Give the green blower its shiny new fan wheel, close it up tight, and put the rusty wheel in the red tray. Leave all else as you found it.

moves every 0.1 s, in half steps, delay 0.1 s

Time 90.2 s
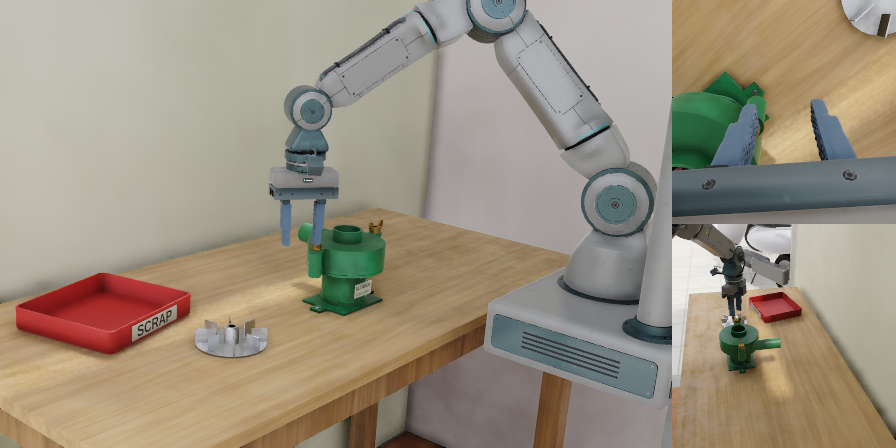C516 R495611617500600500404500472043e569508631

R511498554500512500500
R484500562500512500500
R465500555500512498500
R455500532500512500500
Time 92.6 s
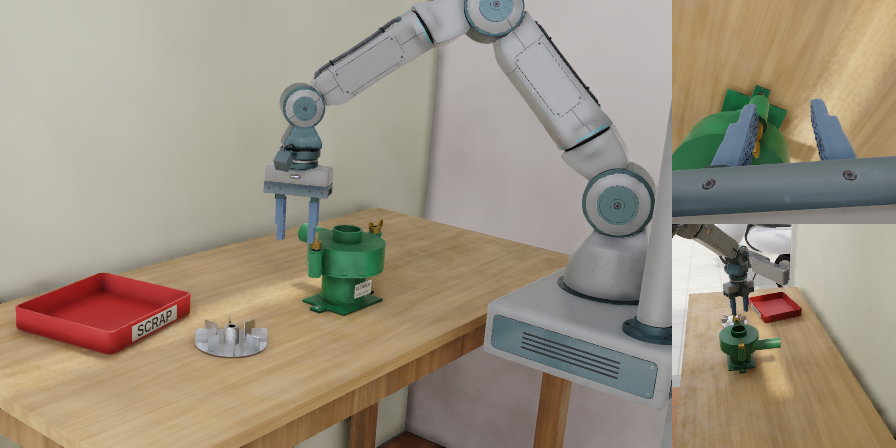C516 R493611620500600500402500521043e568508628

R533500550498512500500
R509500564500512500500
R490500564500512500500
R468500544500512500500
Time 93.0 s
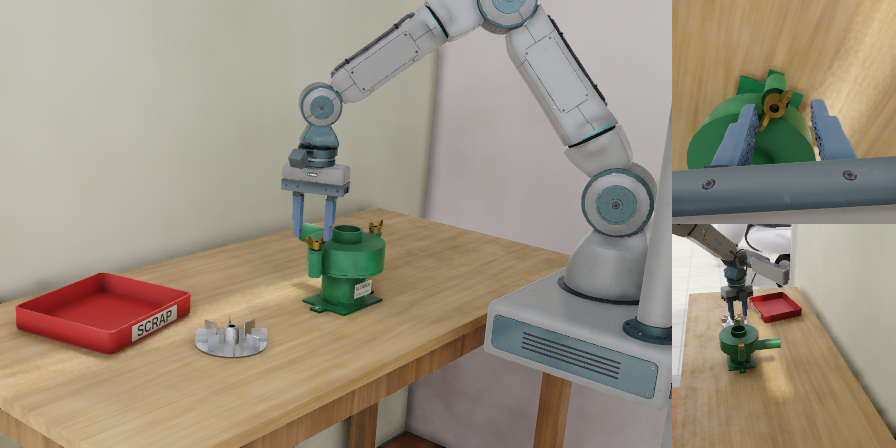C516 R499611627500600500404500529044e573505630

R458500518500512500500
R458498485500510500500
R467498461500510500500
R486498441502512500500e487504478
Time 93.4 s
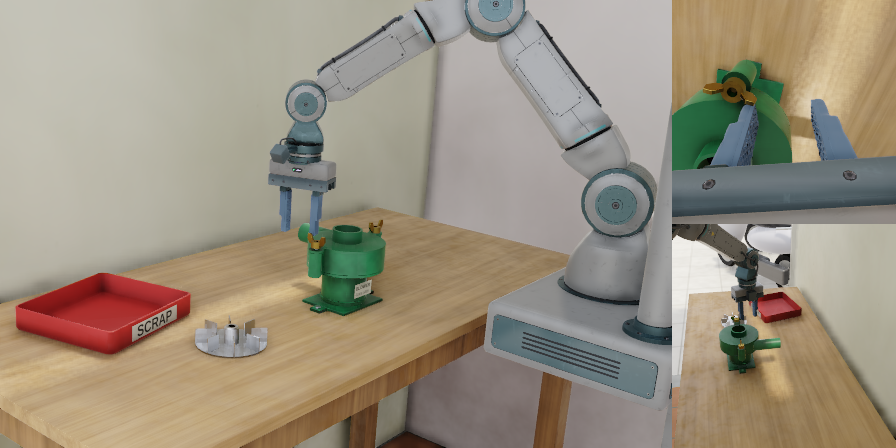C516 R492611632500600499407500537043e569509632

R507500440502512500500
R529500458500512500500
R543498484498512500500
R543498511498512500500
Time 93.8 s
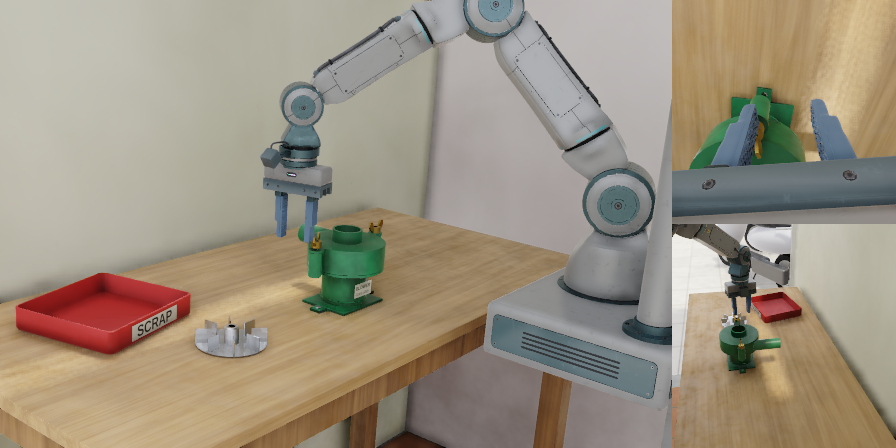C516 R492611622500600500410500544043e568508628

R534500529500510500500
R518500527
hold
hold
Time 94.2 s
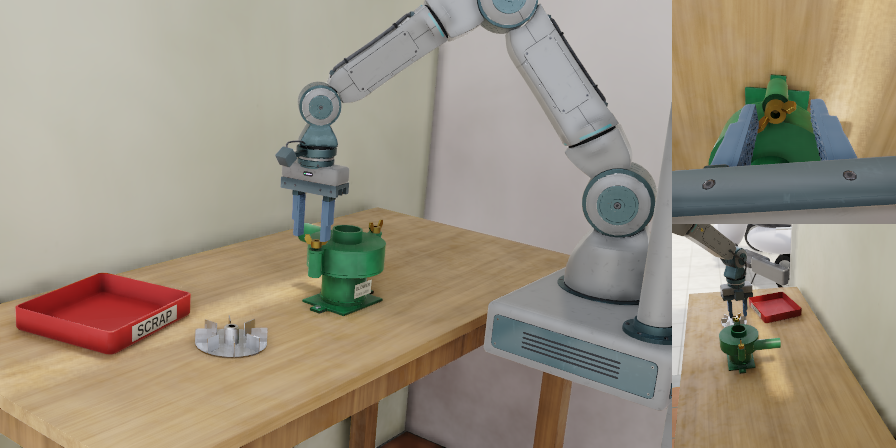C516 R499611625500600500414500550043e573504628

hold
R500484500500516500500
R500470500500532500500
R505474497500542500500
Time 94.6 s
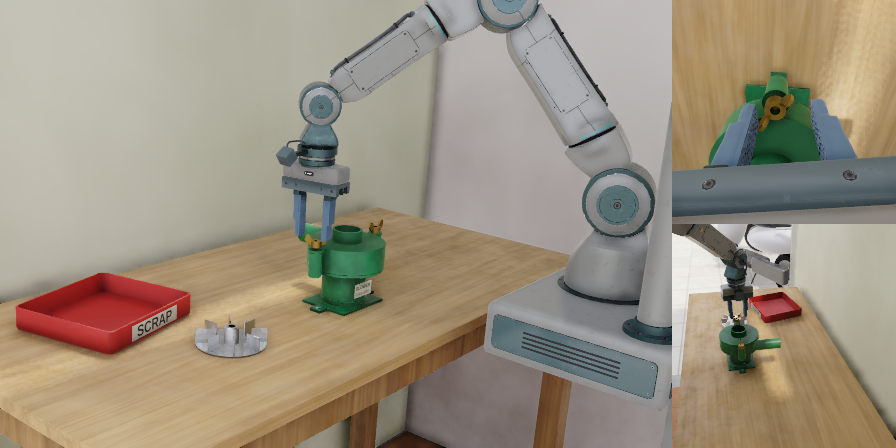C516 R499610625500600500415500553043e573504628

R510492494500542500500
R510512494500542500500
R507522498500540500500
R502532499500542500500
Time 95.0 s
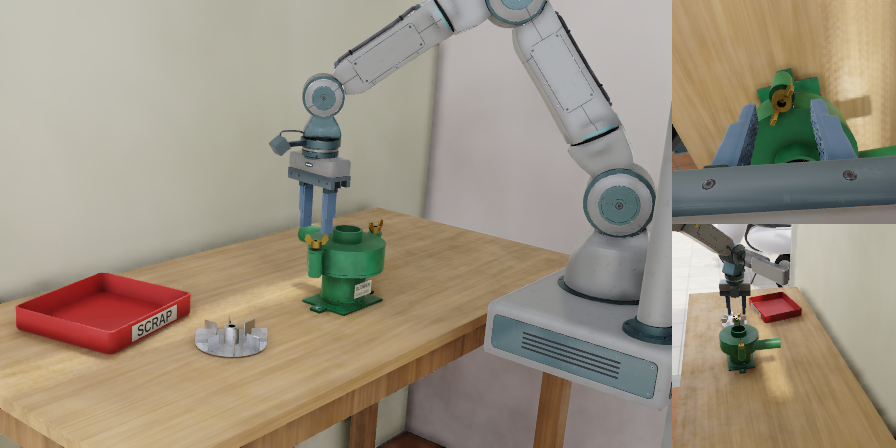C516 R500607625500600500435500576043e575502625

R502534500500538500500
R500522500500524500500
R500508500500510500500
hold
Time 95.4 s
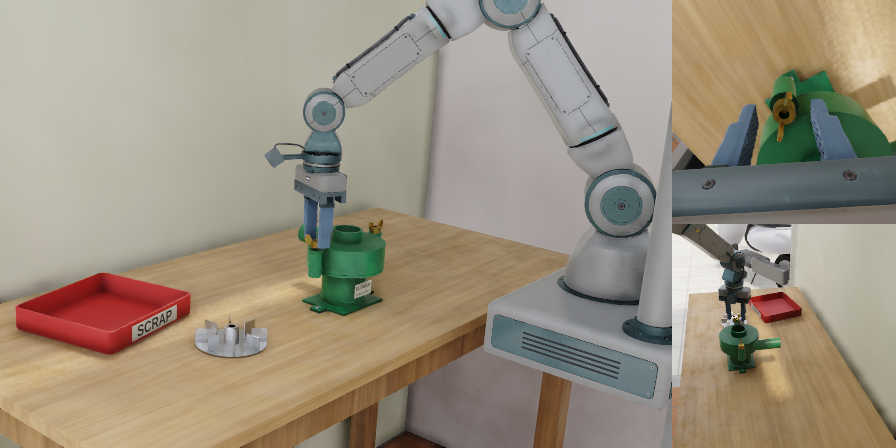C516 R501613625500600500456500590043e573504623

R500500498500500500460
R500500500500500500460
R500500500500500500460
R500500500500500500483
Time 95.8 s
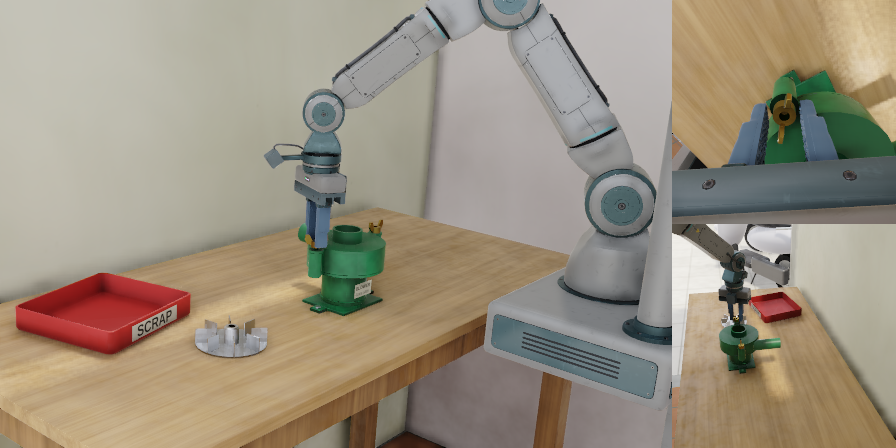C516 R501613625500600500457500590017e572504623

R500500500500492500500
R500498500500452500500
R500498500500410500500e503504530
R500496500500388500500
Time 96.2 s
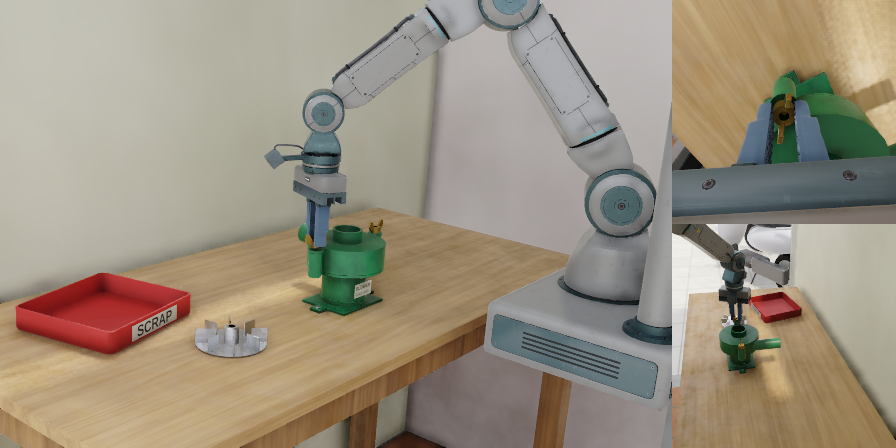C516 R501613624500600500446500584017e572504624

R500496500500382502500
R500494500500382502500
R502494500500390500500
R501498502500428500500
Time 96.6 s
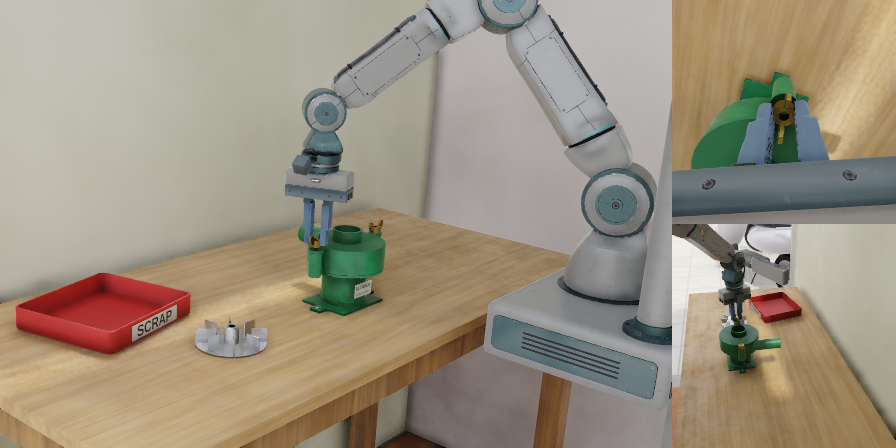C516 R501613624500600500402500518017e573505631

hold
R500500500
hold
R500498500
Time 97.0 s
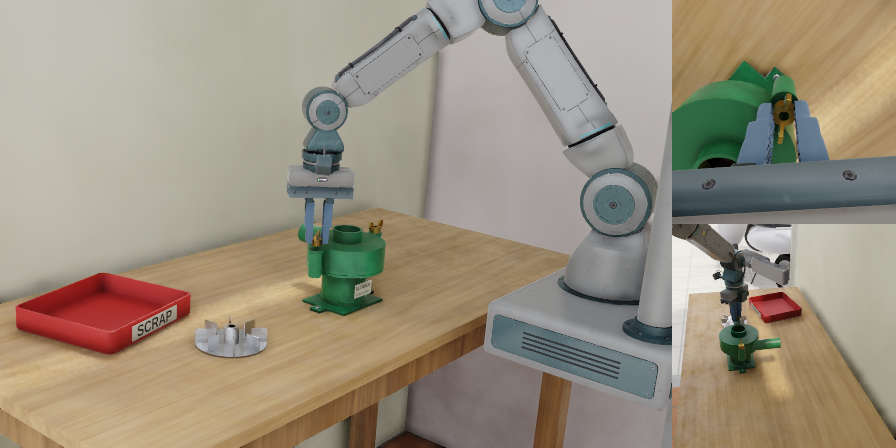C516 R501612624500600500401500487017e574505633

R500486500
R501474496500498500500e510494502
R502470469500494500500
R503480441500492500500
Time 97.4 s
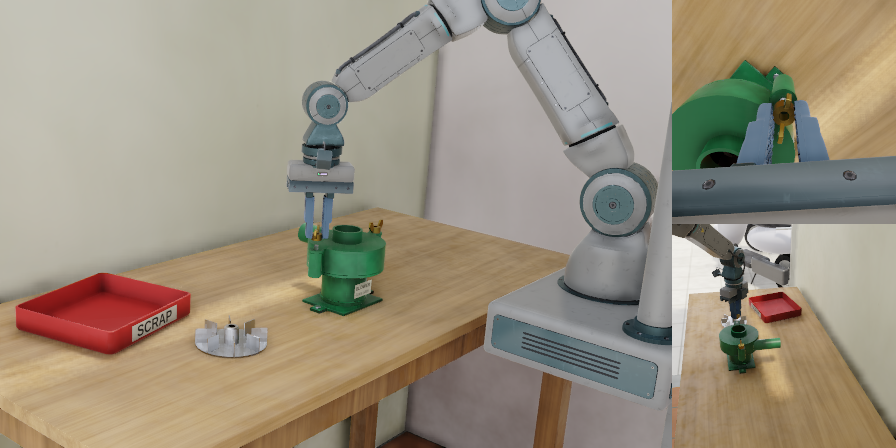C516 R501609624500600500401500486017e575504633

R504514419500490500500
R504548412500488498500
R503574416500488500500
R503582422500490500500
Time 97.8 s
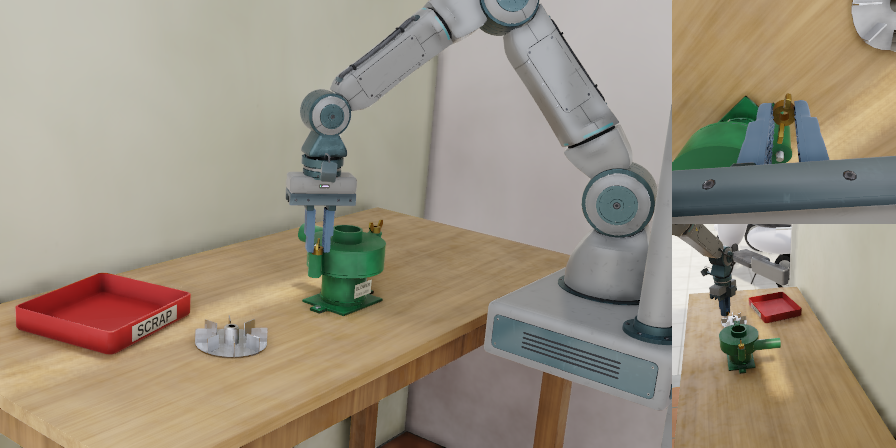C516 R501614608500600500402500479017e572505628

R504586429500490500500
R502590436500488500500
R502592451500488502500e447548480
R502586468500490502500
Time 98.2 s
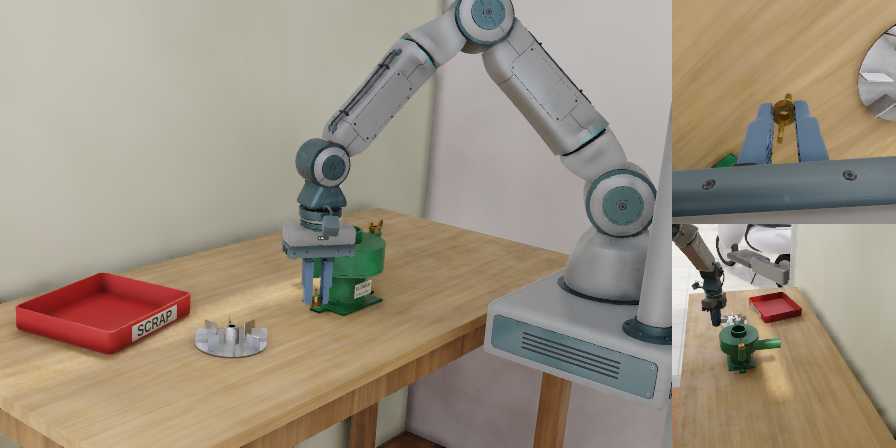C516 R502632594500600500404500471017e561512621

R502566484
R500544494
R500520500
R500506502500500500519
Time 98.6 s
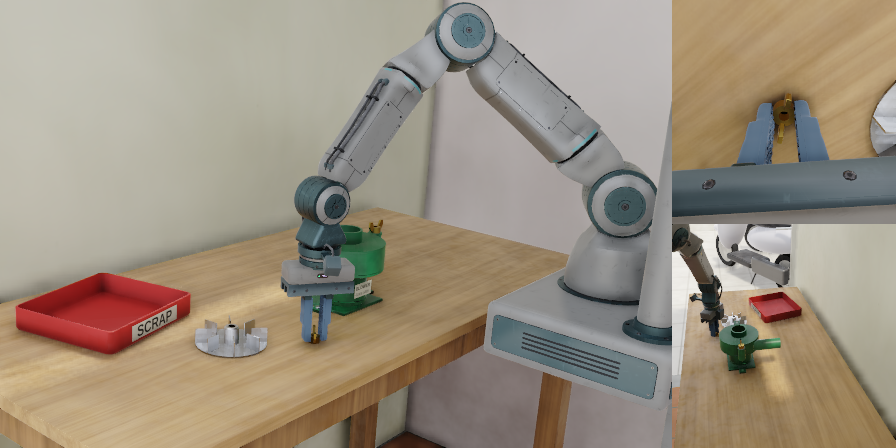C516 R502644590500600500405500468017e554520619

hold
hold
hold
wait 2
R502472500
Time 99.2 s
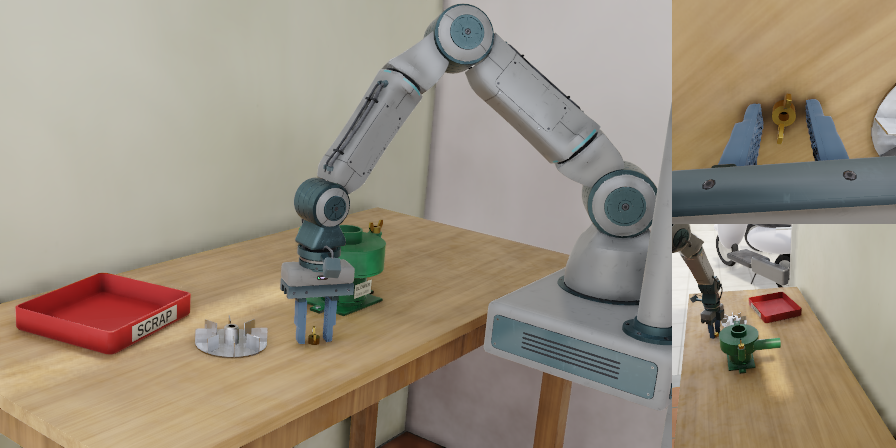C516 R502645590500600500405500468036e553521619

R501444502
R507418514500508500500
R513410532498518500500
R520410552498524500500
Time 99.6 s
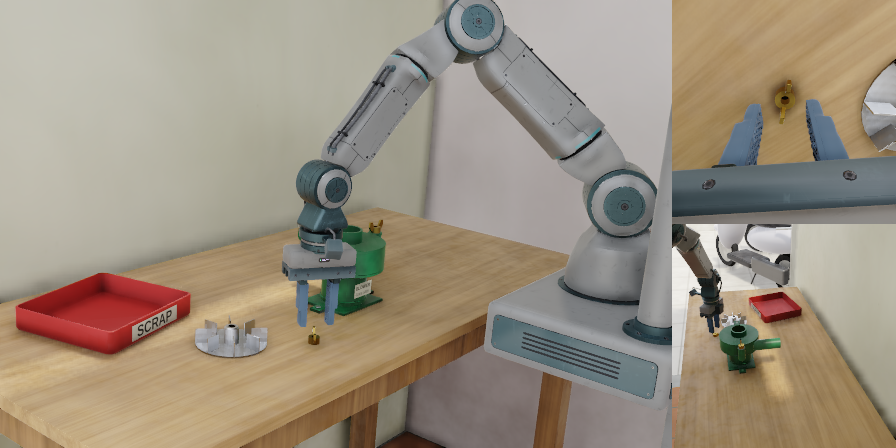C516 R502635591500600500405500469036e559515620

R528418571500526500500
R533430583500526498500
R535436589500526498500e569458530
R536444594500526500500e567464529
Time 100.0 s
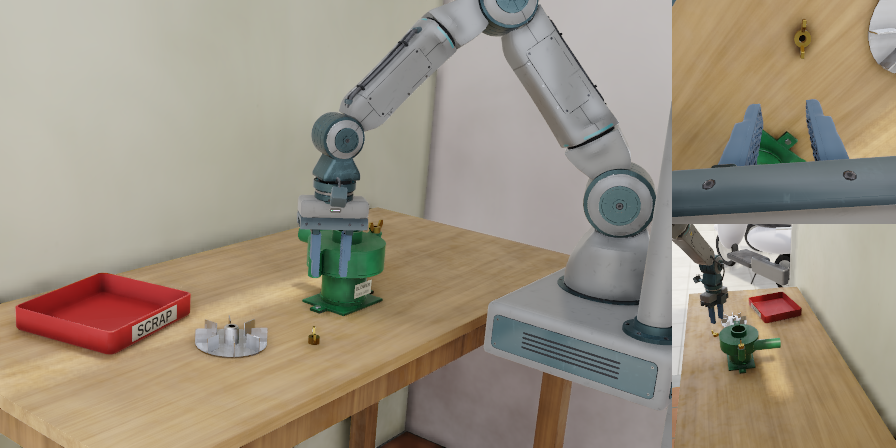C516 R507618605500600500401500487036e573504625

R538450596500526500500
R539456599500526500500
R539460600500526498500
R540466603500526498500
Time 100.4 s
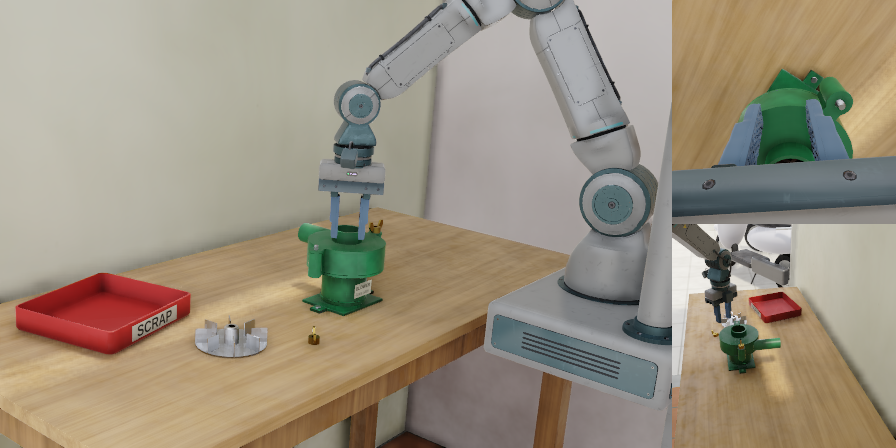C516 R515608624499600500400499505036e586497629

R540472603500526500500
R540482605500524500500
R540494603500524500500
R532516584500522498500
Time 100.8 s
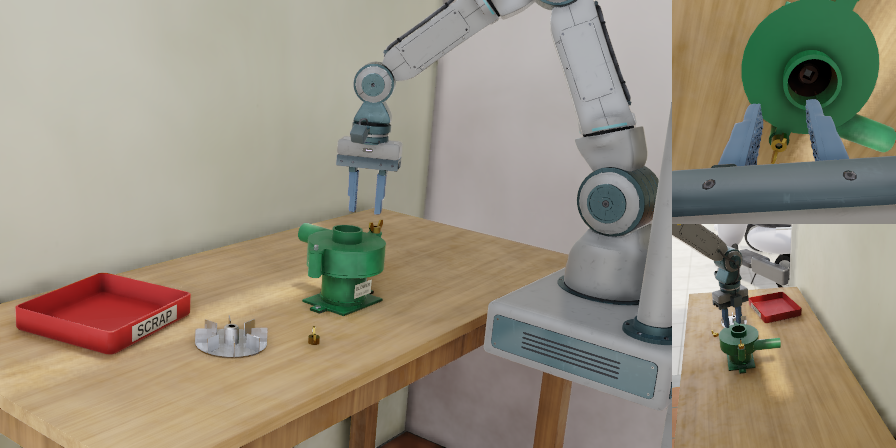C516 R523602645499600499403500523036e595494631

R524530560500518498500
R513526532500510500500
R503512511502504500500
hold
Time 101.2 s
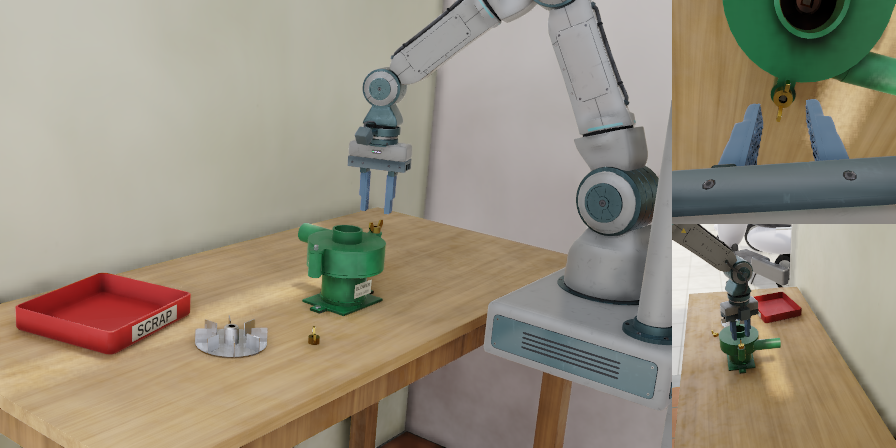C516 R529605658500600499406501535036e596495636

hold
hold
hold
R500508498500502500500
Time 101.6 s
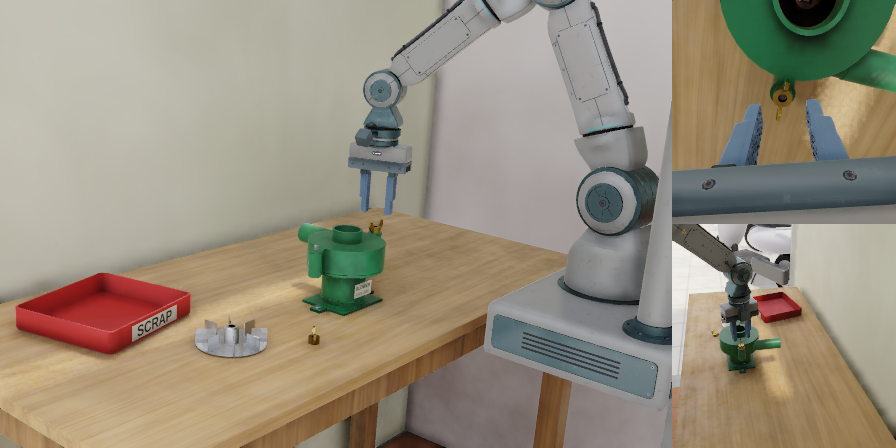C516 R529606658500600500407500536036e595495635

R502520499
R502538499500502500500
R500548498
R500536500
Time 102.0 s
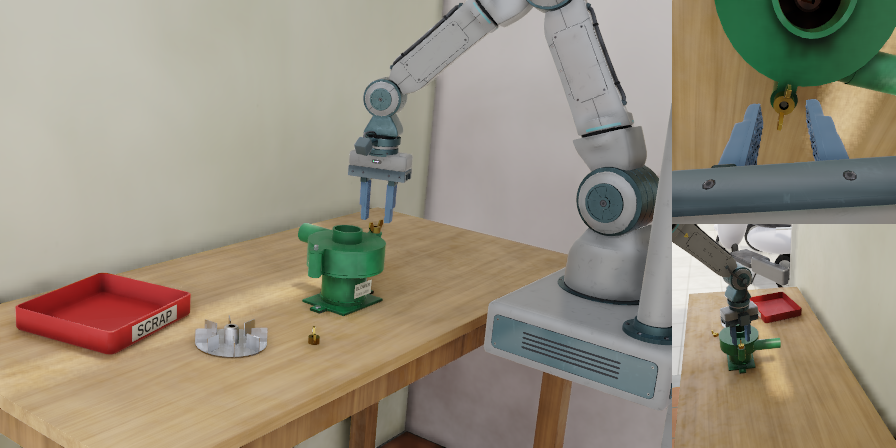C516 R529611658500600500407500537036e594496637

hold
R502500500
R500500500500500500464
hold
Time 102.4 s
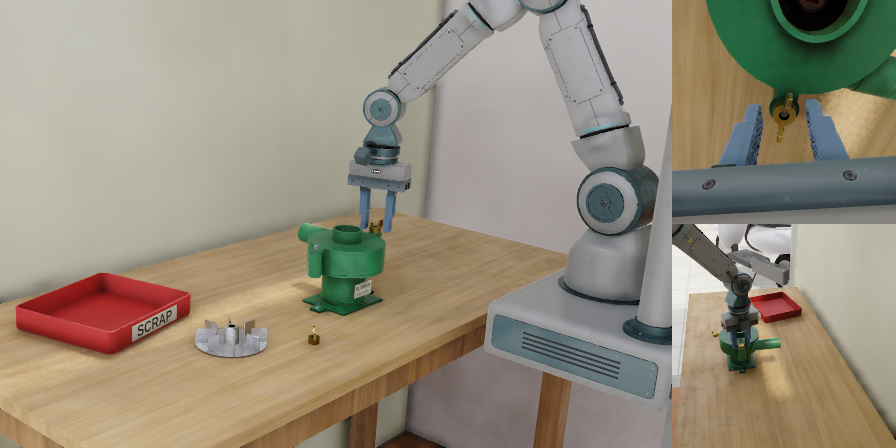C516 R529614658500600500407500537036e591497638

R500500500
hold
R500498500500492500500
R500498500500454500500e508502517
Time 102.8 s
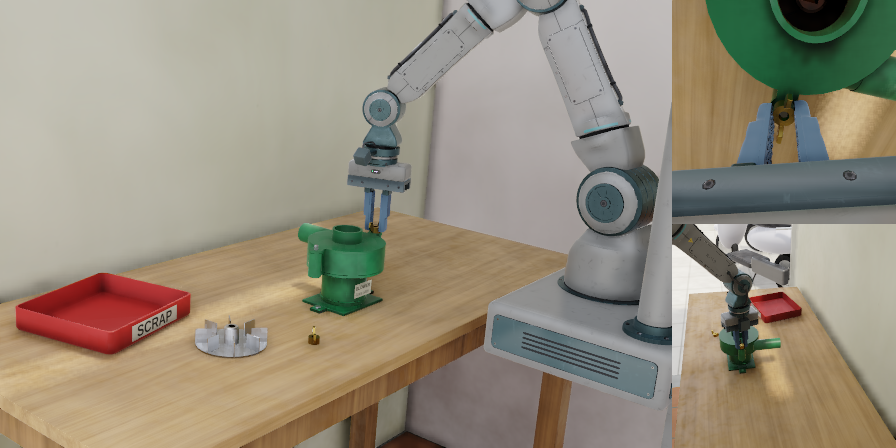C516 R529615658500600500407500537017e591497638

R500498500500412500500
R500498500500388502500
R500498500500390502500
R500498500500428500500
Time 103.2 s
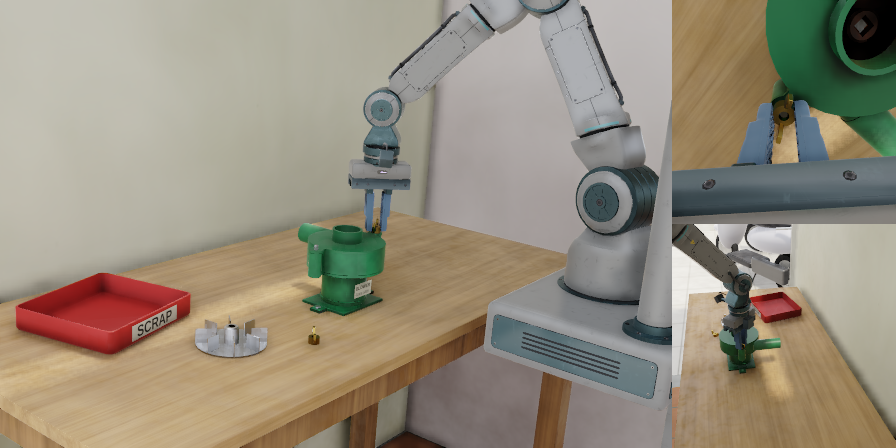C516 R529615658500600500403500477016e593498642

R500498500500470500527
hold
hold
hold
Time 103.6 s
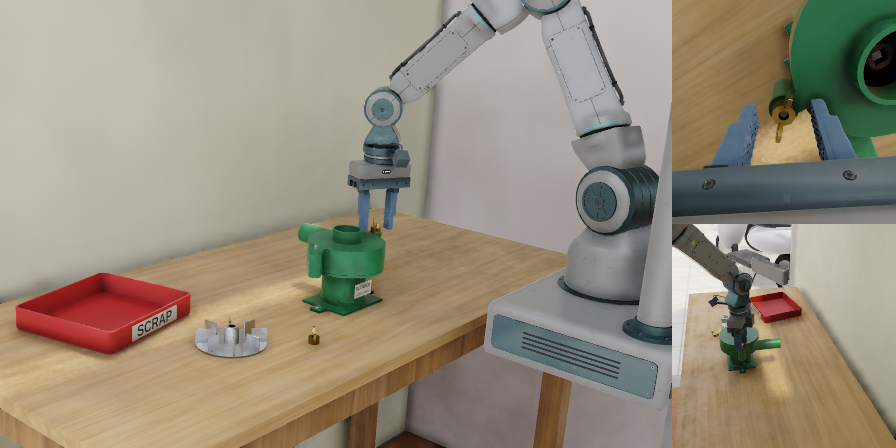C516 R529614658500600500410500456043e594498644

R502500500
R510490501
R519482499
R517484498
hold
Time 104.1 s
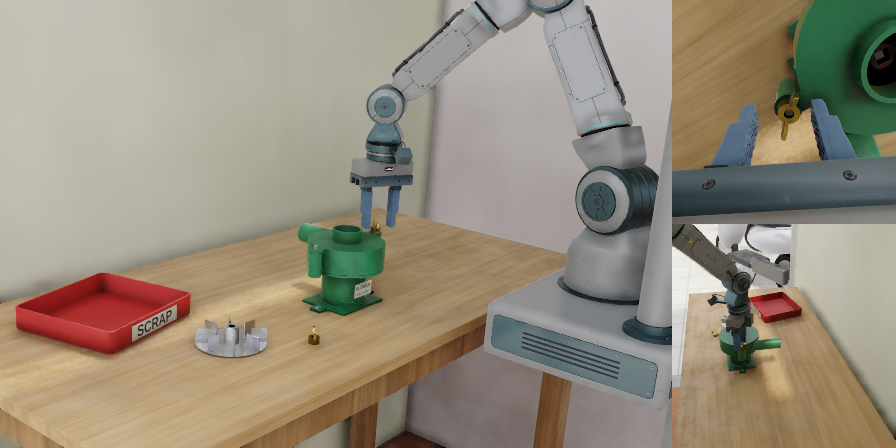C516 R531613658500600500410500456043e596497643

hold
hold
R516498487500504500500
R533498477500508500500
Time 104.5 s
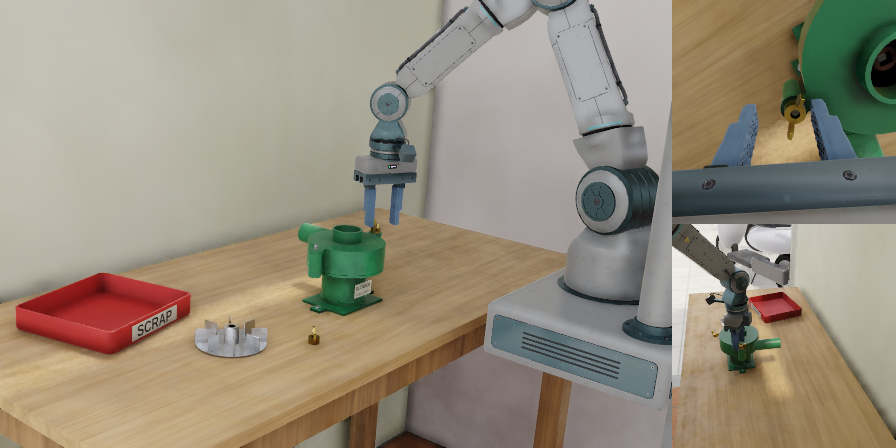C516 R532612658500600500410500456043e597496642

R545498487500510500500
R544500507500510500500
R529500532498512500500
R509500548500512500500
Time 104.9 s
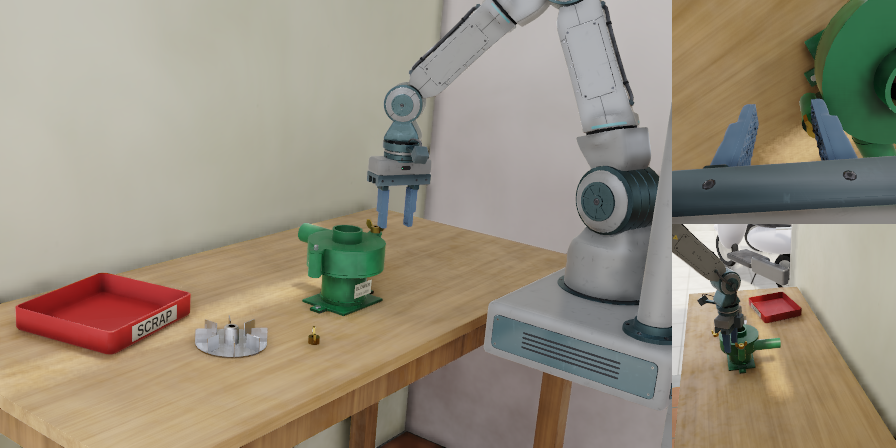C516 R539612656500600500408500462044e601493638

R482500553500512500500
R462500546500512500500
R451500523500512500500e472520530
R452500494500512500500
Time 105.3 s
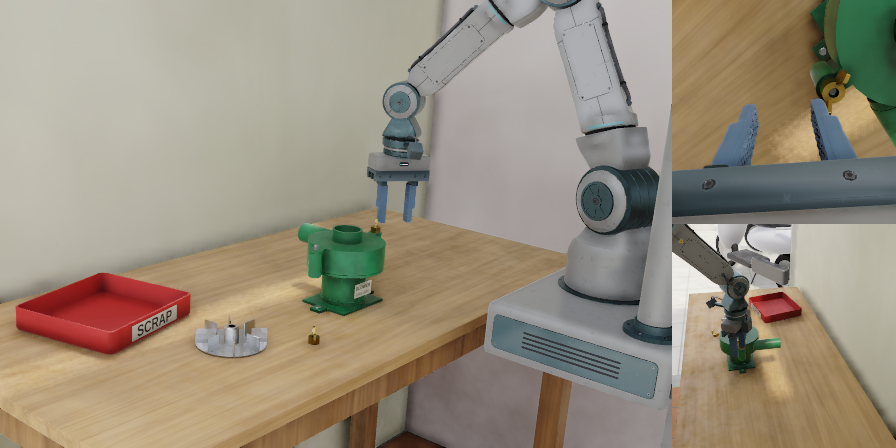C516 R537612665500600500405500470043e600495642

R470498464500512500500
R489498446500512500500
R518498438502510500500
R535498445500510500500
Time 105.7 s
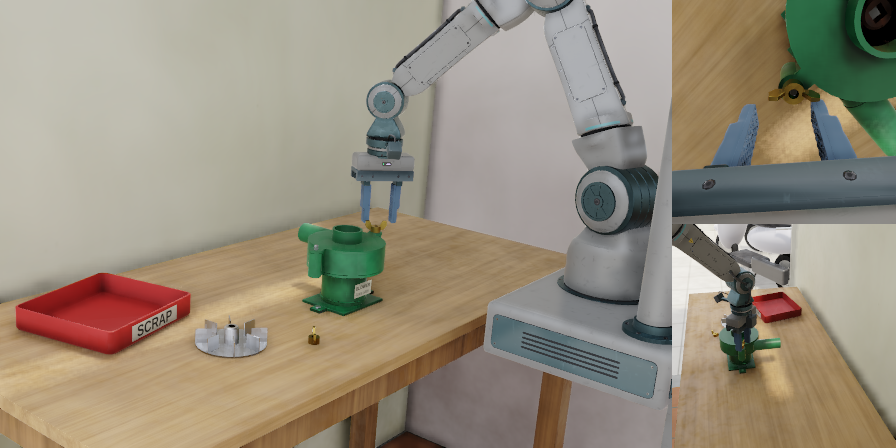C516 R531611660500600500402500478043e596497642

R547500469500512500500
R546500497500512500500
R536500528498512500500
R517498548498512500500
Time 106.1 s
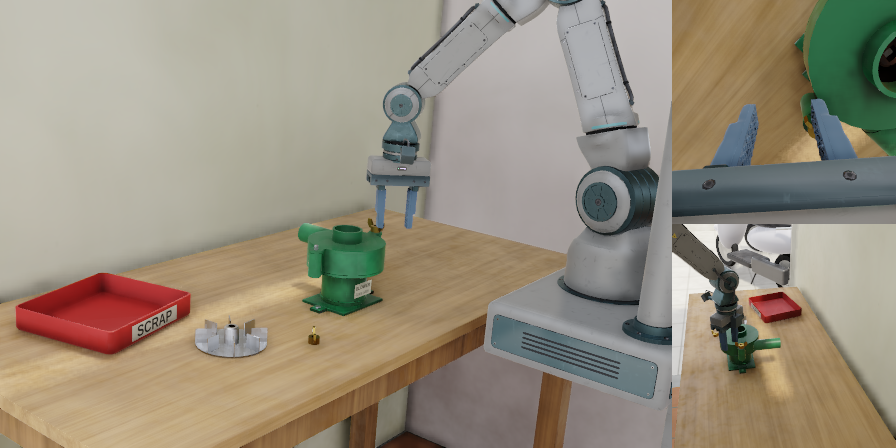C516 R538611653500600500401500486044e601493635

R492500558500512498500
R472500553500512498500
R458500529500512500500
R454500503500512500500
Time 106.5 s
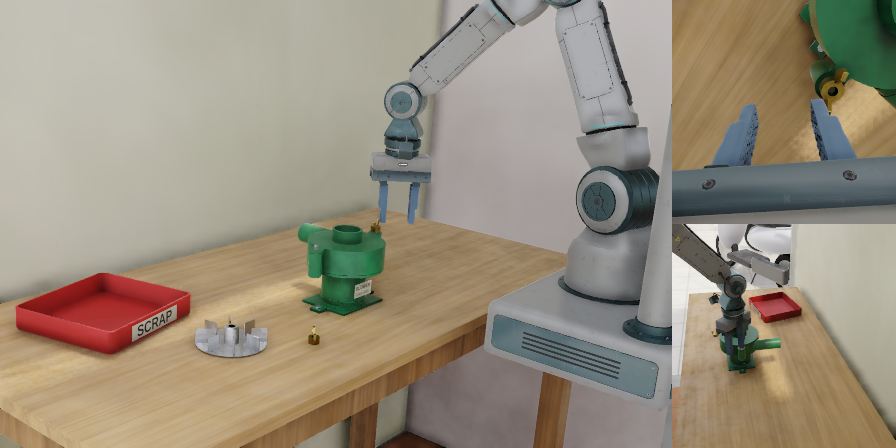C516 R538611663500600500400500494043e600495640

R462498470502512500500
R478498447502512500500
R504498437500510500500
R523500440500510502500
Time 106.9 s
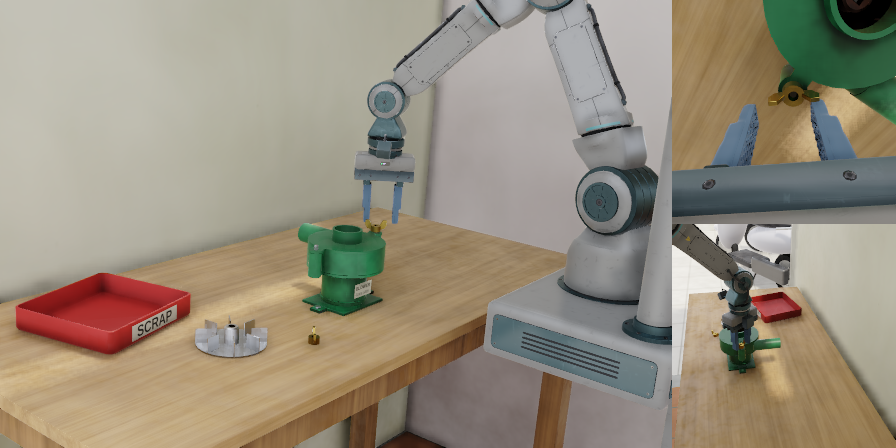C516 R531611659500600500400500503043e595496639

R538500462500512502500
R546498489500512500500
R540498522498512500500
R526500546498512500500
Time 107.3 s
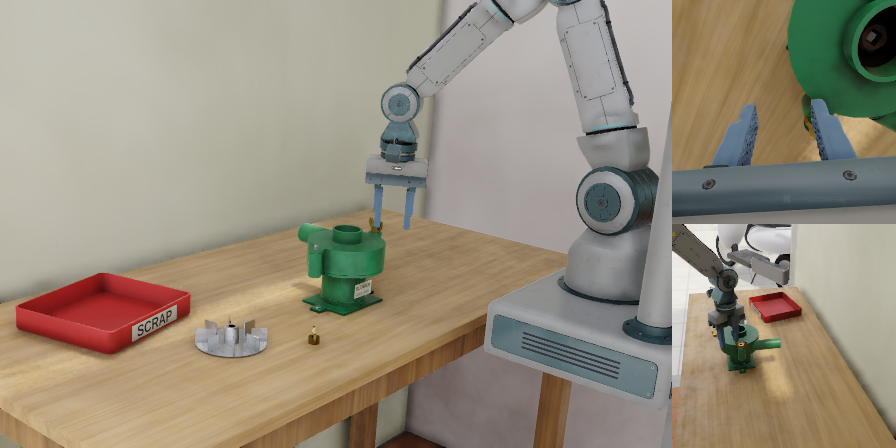C516 R537611651499600500401499511044e600493633

R502500558500512500500e498508531
R481500557500512498500e487514536
R464500538500512500500
R454500509500512500500
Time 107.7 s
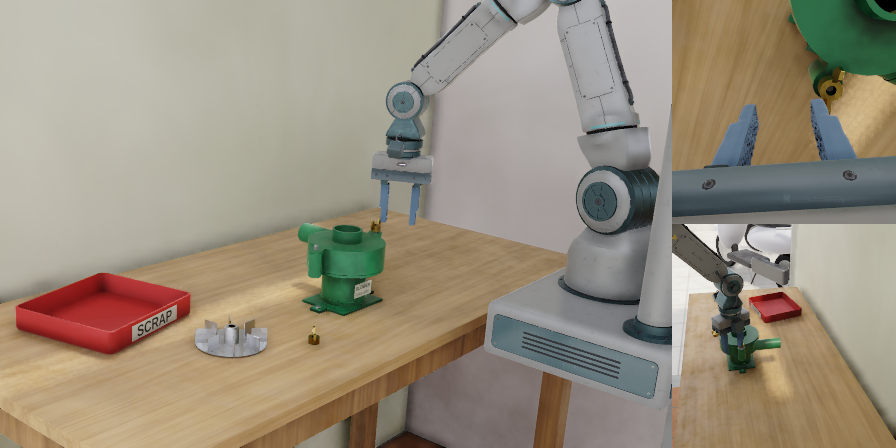C516 R539611661500600500402500519043e600494638

R459500475502512500500
R469498451502512500500
R491500436500510500500
R512500437500510500500
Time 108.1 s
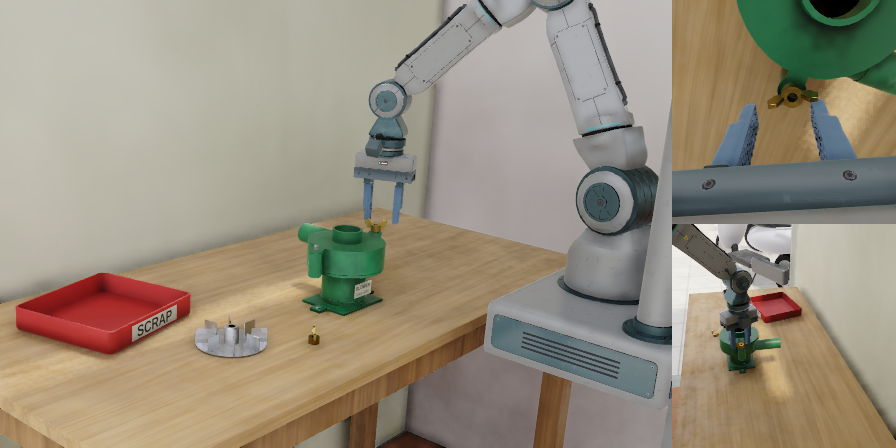C516 R531611659500600500404500528043e595495638

R532500456500510500500
R544498482500512500500
R544498515498512500500
R533500541500512500500
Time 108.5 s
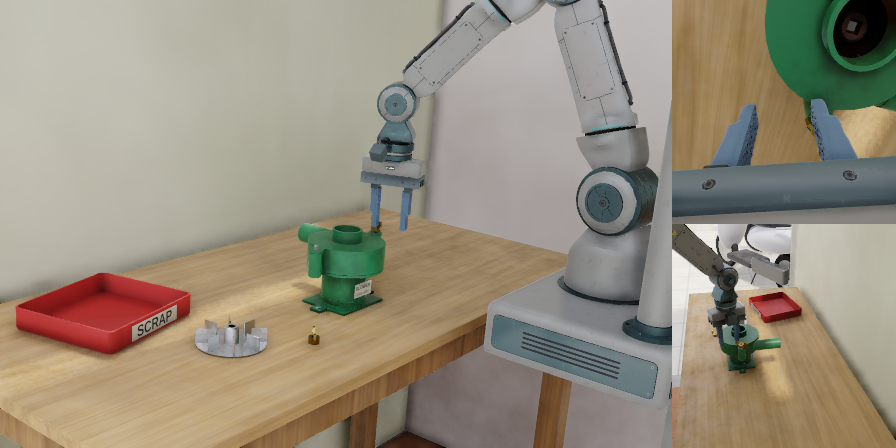C516 R536611649500600500406500535044e599493632

R512500559500512500500
R494500558500512500500
R471500540500512500500
R459500516500512500500
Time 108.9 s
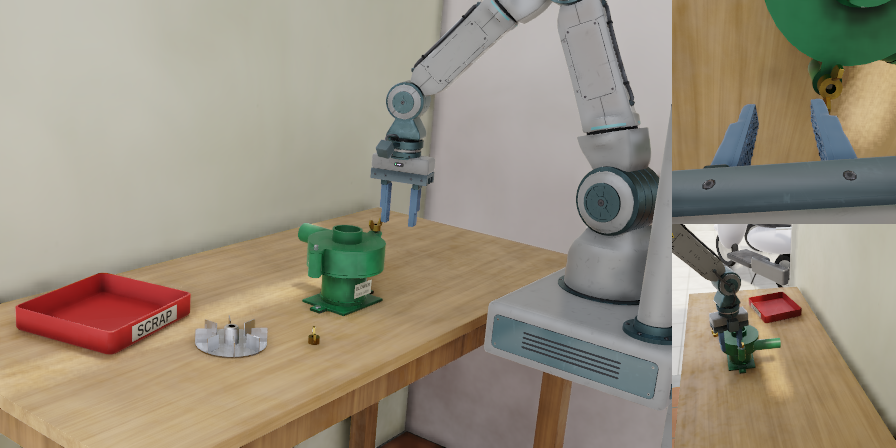C516 R539611659500600500409500542043e600493634

R457500489500510500500
R466498473500508500500
R482498473500506500500
hold
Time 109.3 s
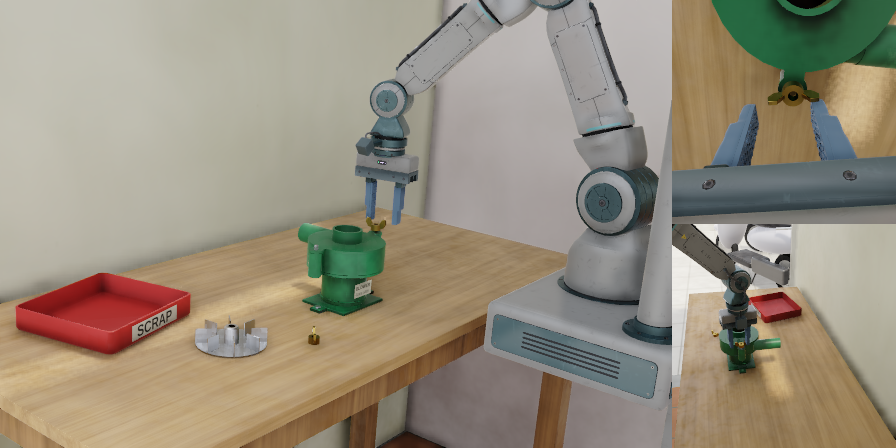C516 R532611659500600499413500549043e595495636

hold
R500500500
R500498500500502500500
R500484500500516500500
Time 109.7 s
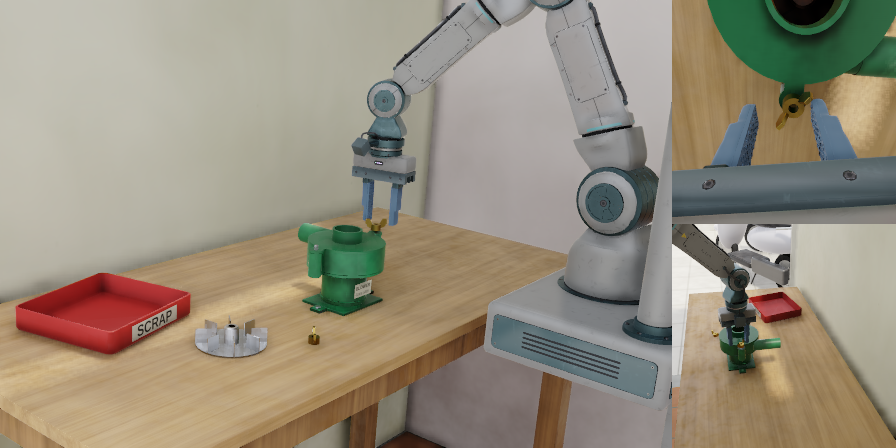C516 R531610657500600500414500550043e594495636

R500472502500532500500
R495476503500540500500
R491494504500540500500
R490512506500542500500
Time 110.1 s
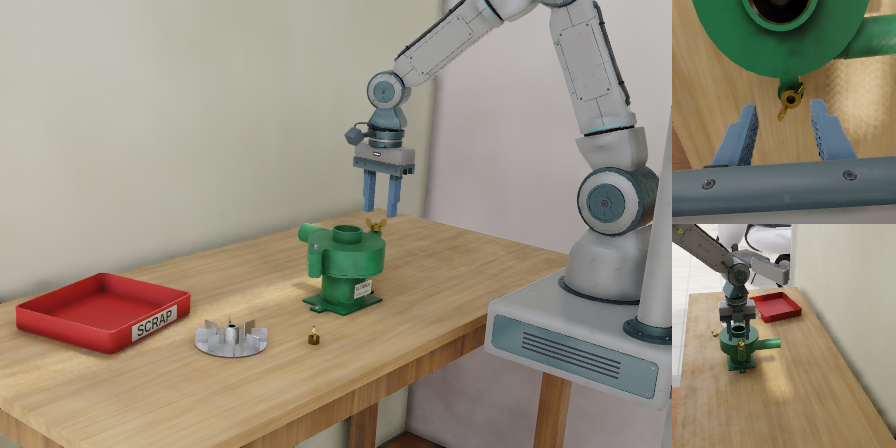C516 R530606657500600500426500568043e596494634

R493524502500542500500
R498532501500542500500
R500532500500538500500e483510510
R502522500500524500500
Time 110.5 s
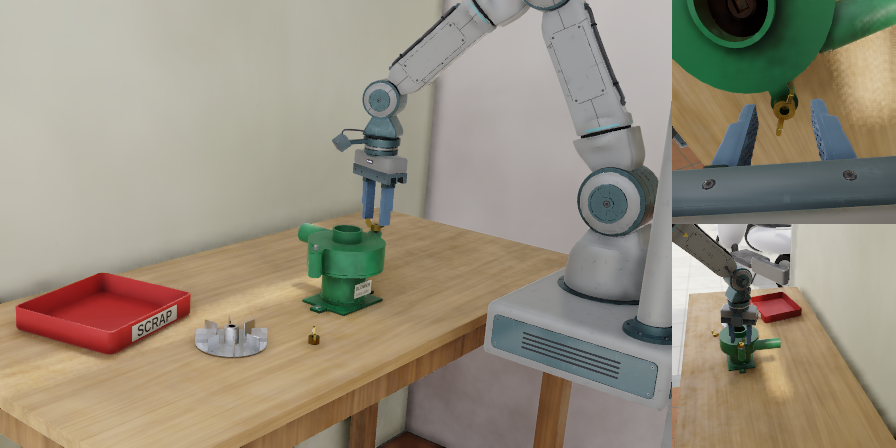C516 R529611658500600499450500586043e592495634

hold
R500500500502502500500
R500498500502500500460
R500500502500500500460
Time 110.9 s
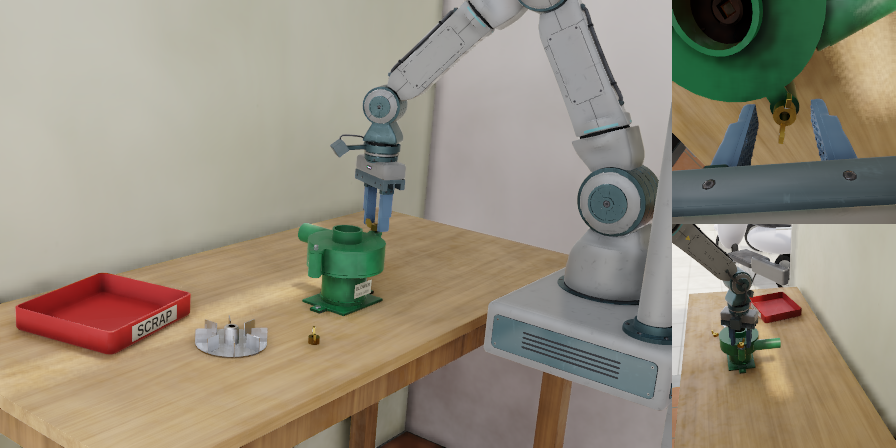C516 R529613658500600500456500590043e591496635

R500500502500500500468
R500500500
R500500500500492500500
R500500500500454500500
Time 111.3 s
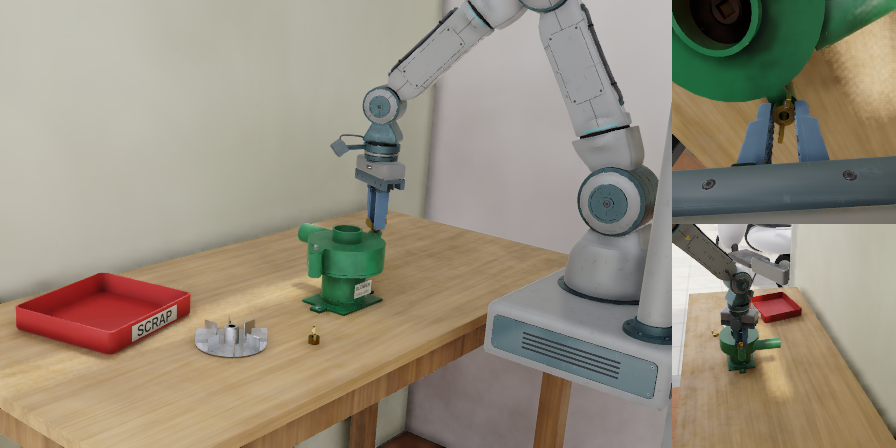C516 R529613658500600500456500590017e591496635

R500498500500410500500
R500498500500386500500
R500496500500382500500
R500494500500382500500e515504529
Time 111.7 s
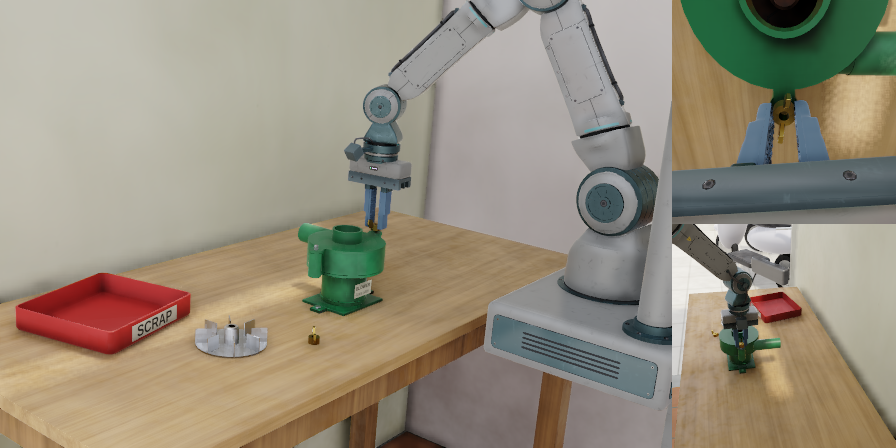C516 R529613658500600500412500548017e592497637

R500494500500390500500
R500498502500428500500
R500500500
hold
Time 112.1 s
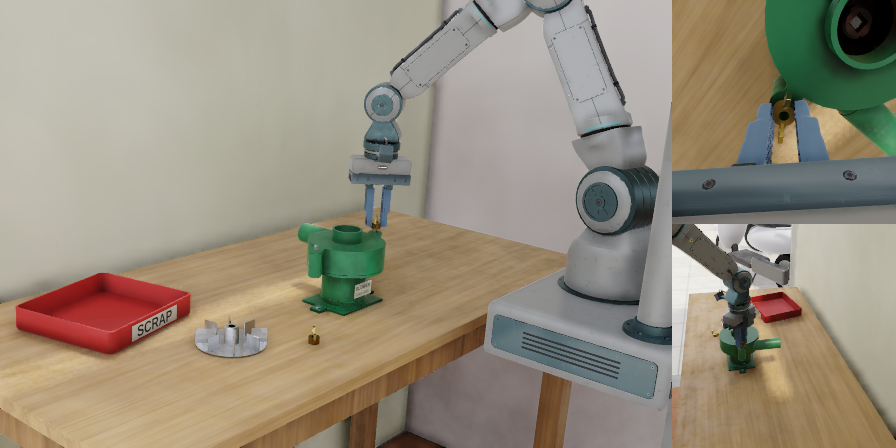C516 R529612658500600500401500486017e595497642

hold
R500486500
R504474501500502500500
R522466512500512500500
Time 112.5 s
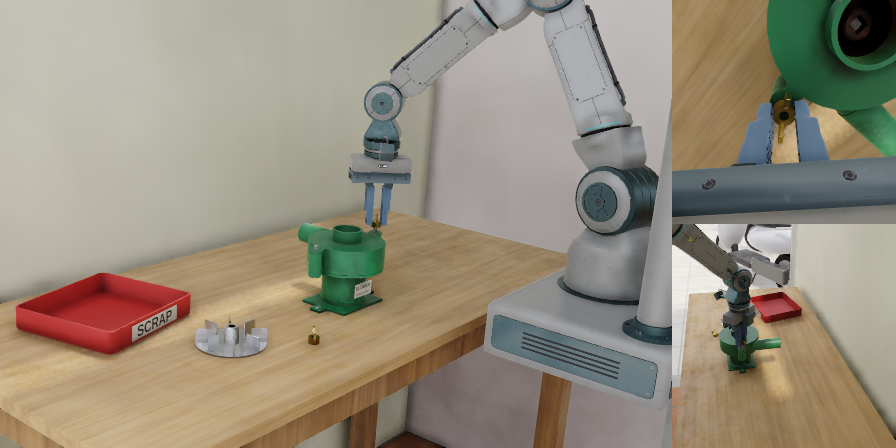C516 R529611658500600500401500487017e595497642

R542474523500524500500
R556502531498532500500
R563534535498534500500
R561558536500534500500
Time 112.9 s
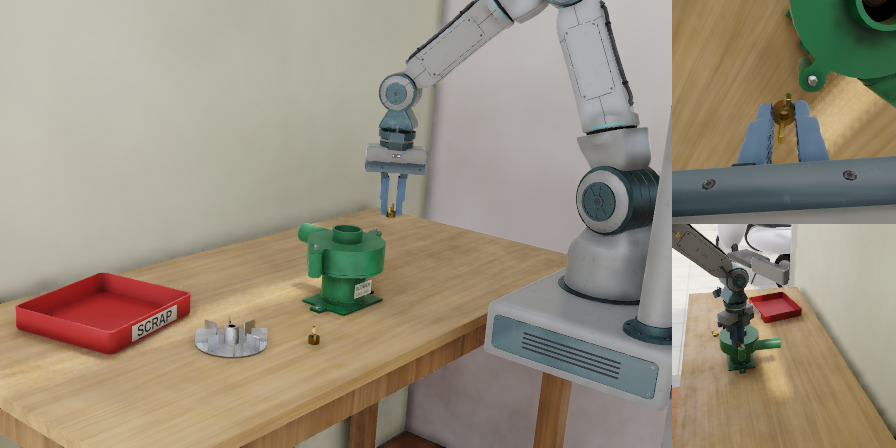C516 R538608662500600500400500504017e601494638

R560564534502536500500
R556568531500536498500
R553572528500534498500
R545576526500534500500
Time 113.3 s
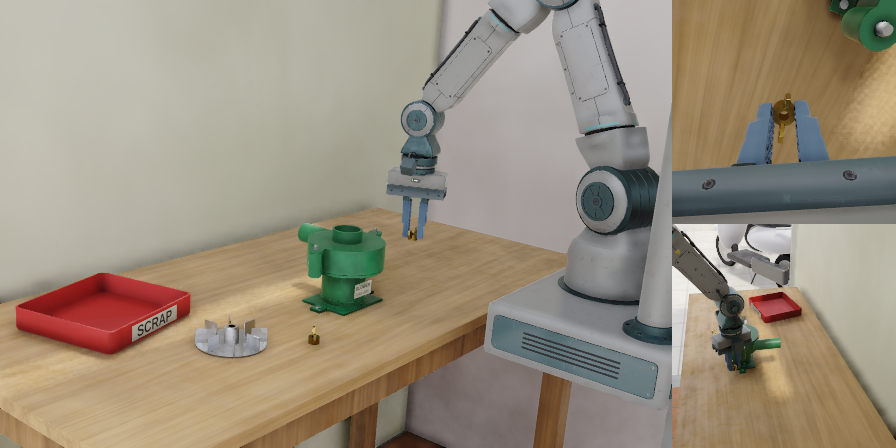C516 R550622669500600500404500528017e600495642

R540578522502534500500
R531576518500532500500
R522570512500528500500
R511556505500518500500
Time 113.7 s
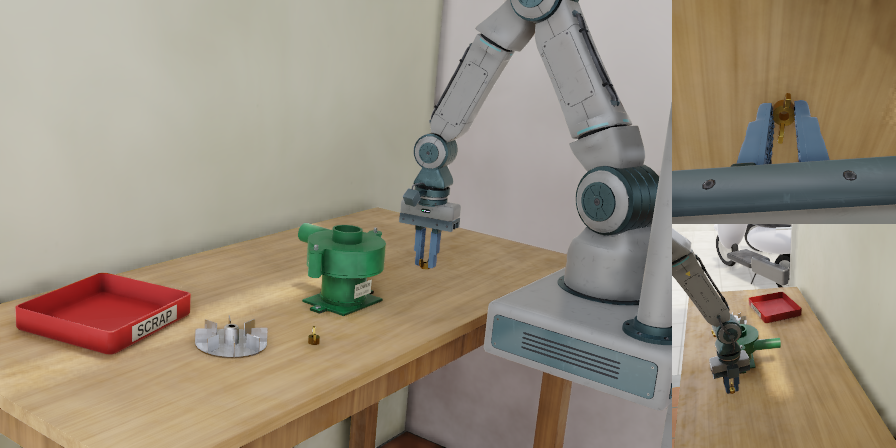C516 R557638673500600499413500550017e594501650

R504540501
R500520500
R500508500500498500519
R500504500
